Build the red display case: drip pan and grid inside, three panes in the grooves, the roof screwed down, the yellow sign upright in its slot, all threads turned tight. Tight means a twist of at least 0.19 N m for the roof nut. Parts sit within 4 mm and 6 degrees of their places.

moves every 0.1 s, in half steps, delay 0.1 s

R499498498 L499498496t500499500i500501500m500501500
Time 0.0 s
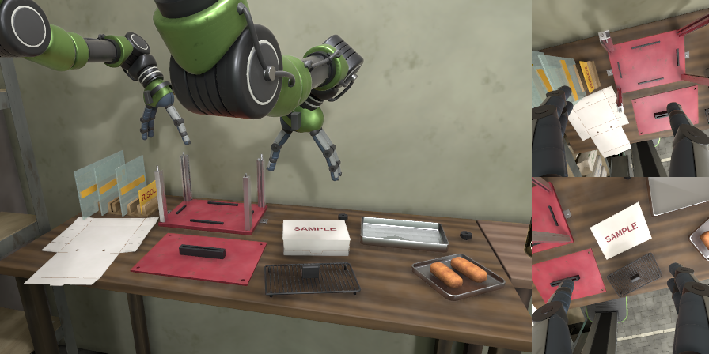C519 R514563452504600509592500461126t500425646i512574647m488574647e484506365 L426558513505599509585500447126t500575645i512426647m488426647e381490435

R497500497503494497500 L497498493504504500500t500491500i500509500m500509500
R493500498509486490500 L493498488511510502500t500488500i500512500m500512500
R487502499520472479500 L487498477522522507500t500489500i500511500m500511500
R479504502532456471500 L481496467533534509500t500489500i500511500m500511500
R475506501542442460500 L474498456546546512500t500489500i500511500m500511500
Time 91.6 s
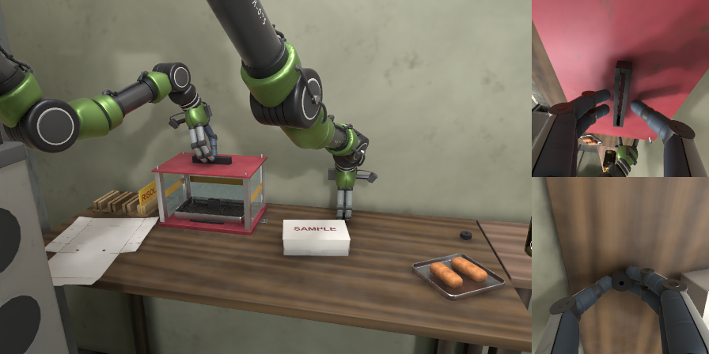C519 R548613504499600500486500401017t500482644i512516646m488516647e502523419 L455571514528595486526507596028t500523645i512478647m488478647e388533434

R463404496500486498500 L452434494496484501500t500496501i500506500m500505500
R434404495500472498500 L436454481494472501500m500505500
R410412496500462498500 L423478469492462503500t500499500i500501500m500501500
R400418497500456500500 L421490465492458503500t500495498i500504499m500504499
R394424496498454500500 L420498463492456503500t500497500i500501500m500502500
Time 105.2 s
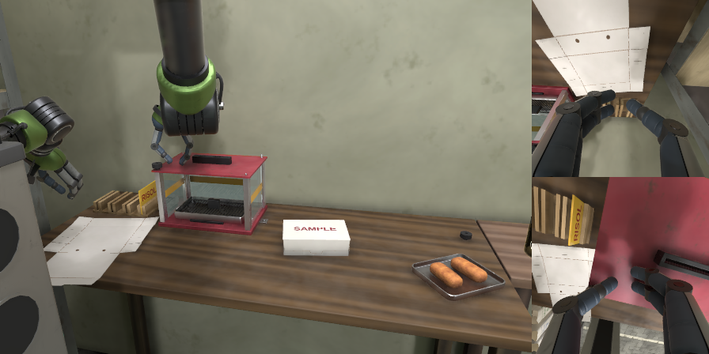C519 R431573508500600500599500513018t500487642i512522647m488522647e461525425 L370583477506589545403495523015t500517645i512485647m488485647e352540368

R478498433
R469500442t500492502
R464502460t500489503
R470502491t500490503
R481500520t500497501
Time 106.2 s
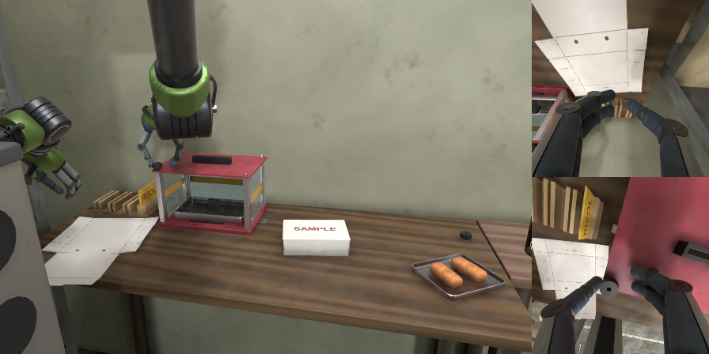C519 R426573507500600500599500514039t500467647i512522647m488522647e459526424 L369583477506589545403495523015t500517645i512485647m488485647e352540368

R534500496t500513497
R516498465t500503499
R498498443t500499501
R482498434t500497501
R470500436t500495502
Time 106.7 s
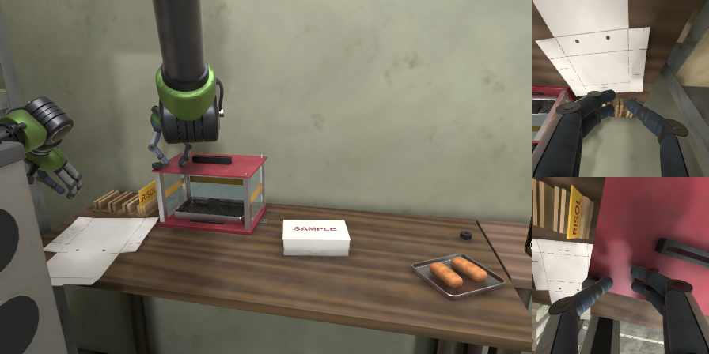C519 R431573503500600500599500513022t500483644i512522647m488522647e461528422 L370583477506589545403495523015t500517645i512485647m488485647e352540367

R463502454t500490503
R466502478t500489503
R477502510t500495501
R492500536t500500499
R510498557t500502499
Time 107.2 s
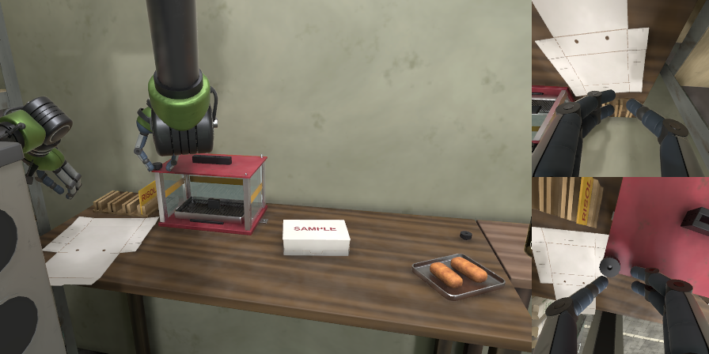C519 R424574498500600500599500514031t500474646i512522647m488522647e460531416 L369583477506589545403495523015t500517645i512485647m488485647e352540368

R521498563
R535496559t500508499
R541500539t500513498
R538498506t500514498
R522498476
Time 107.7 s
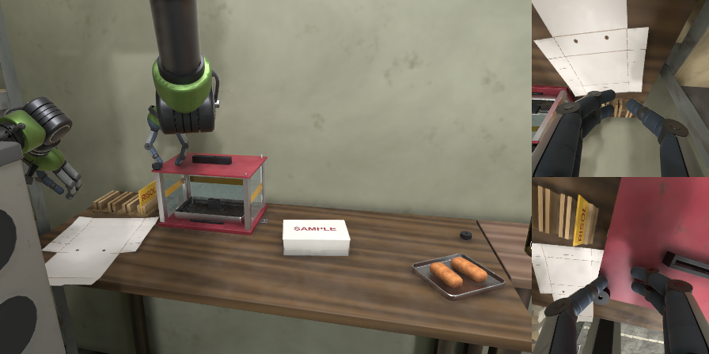C519 R429574509500600499599500514029t500476646i512522647m488522647e460524426 L369583478506589545403495523015t500517645i512485647m488485647e352540368

R503496449t500500499
R488498435t500497500
R474500435
R466504443t500492503
R464504470t500489504
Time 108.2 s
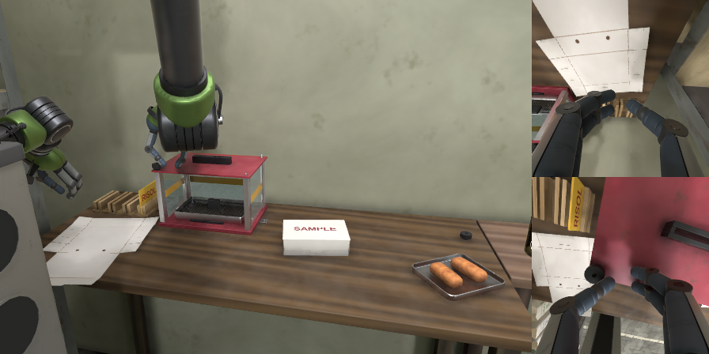C519 R429573499500600500599500513022t500483643i512522647m488522647e461530418 L370583477506589545403495523015t500517645i512485647m488485647e352540367

R471500499t500492502
R487498529t500499500
R498498547
R490498534t500502499
R478498514t500502499i500495500m500495500
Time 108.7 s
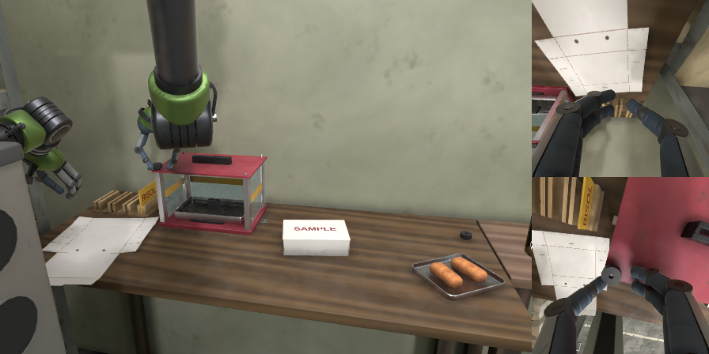C519 R424574501500600499599500514034t500471647i512522647m488522647e459529419 L369583477506589545403495523015t500517645i512485647m488485647e352540368

R478500502t500503499m500494500
R487502496i500495500
Ri500495500m500494500
R499500496i500495500m500494500
Ri500494500m500499500
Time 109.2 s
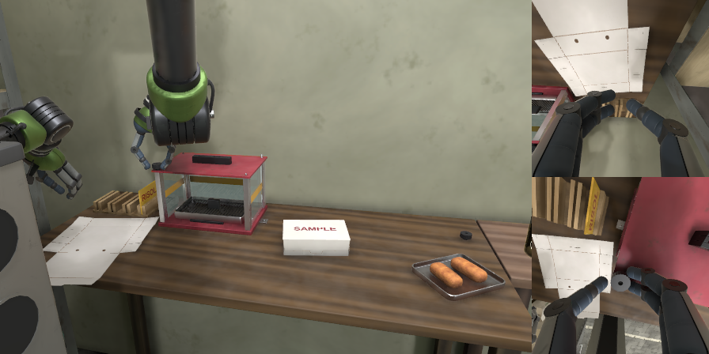C519 R421574502500600500599500514025t500474646i512517647m488516647e458528421 L370583477506589545403495523015t500517645i512485647m488485647e352540368

Rt500505499i500497498m500496498
Rt500515495i500489495m500488495
R499500496t500526489i500481491m500479491
Rt500530484i500475487m500474487
R499498496500504500500t500528486
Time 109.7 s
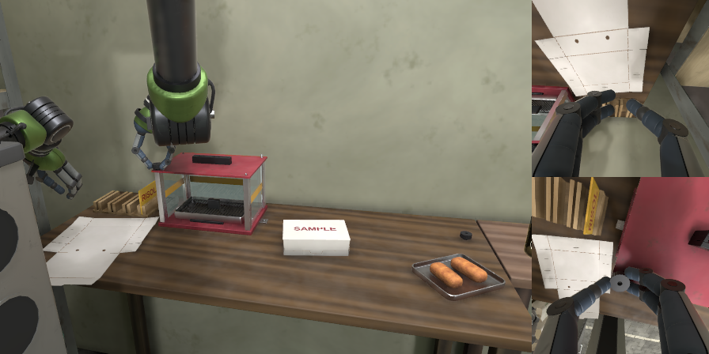C519 R421574502500600500599500514016t500480643i512514646m488514646e458528421 L370583477506589545403495523015t500517645i512485647m488485647e352540368

R499498496500522500500t500528486i500474488m500474487
R499498496500542502500
R499498496500556502500
R499496496500562502500
R499498496500564500500
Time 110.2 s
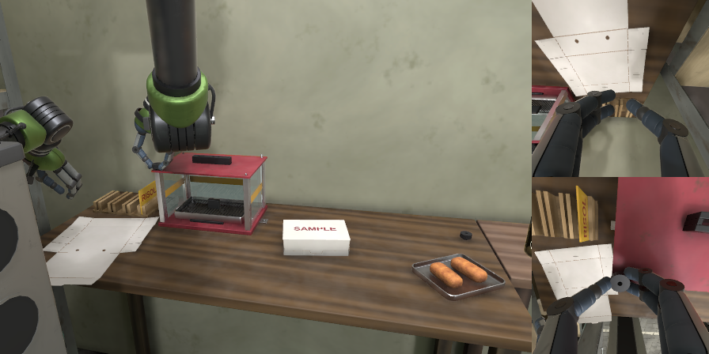C519 R421574502500600500599500489016t500481643i512513646m488514646e458530417 L370583477506589545403495523015t500517645i512485647m488485647e352540367

R498498498500562500500
R498498498500550502500
R498496498502536502500
R500496498502526502500
R500498498502524502500
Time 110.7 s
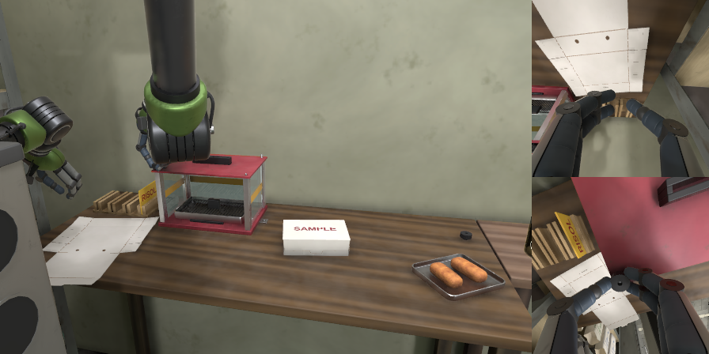C519 R421574502500600500588500452016t500481643i512513646m488514646e458534411 L370583477506589545403495523015t500517645i512485647m488485647e352540368

R500498498500522502500
R500496498500524500500
R500496498500536500500
R500498498500550500500
R500498498502560502500
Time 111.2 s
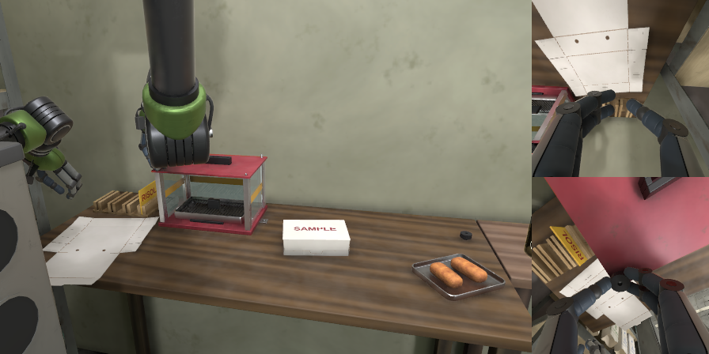C519 R421574502500600499577499436016t500481643i512513646m488514646e458535410 L370583477506589545403495523015t500517645i512485647m488485647e352540368

R500496498502558502500
R500496498502542502500
hold
hold
hold
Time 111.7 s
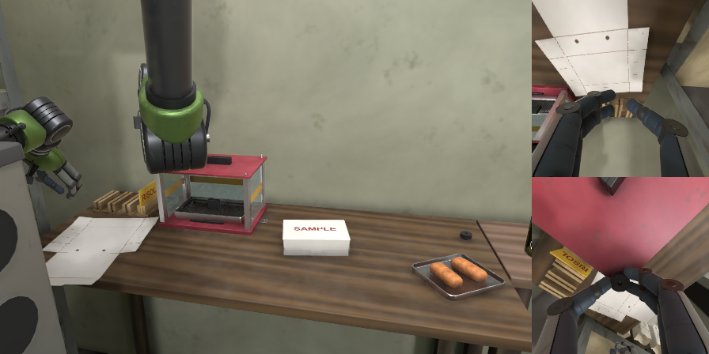C519 R421574502500600500553500415016t500481643i512513646m488514646e457536407 L370583477506589545403495523015t500517645i512485647m488485647e352540368

hold
R500498498500496500500t500514495i500487495m500486495
R500498498500486500500t500501500i500499500m500499500
R500498498500460500500t500499500i500501500m500501500
R500498498500430500500t500498500i500502500m500503500
R500500498500400500500t500498499i500502499
